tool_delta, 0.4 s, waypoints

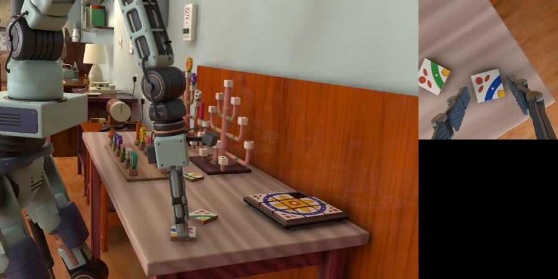R -36 340 814, 17 98 0, 4 -1 -100, 70. Camera 379, 1 20 98, 100 -6 0

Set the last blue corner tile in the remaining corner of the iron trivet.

R498500510501501500500
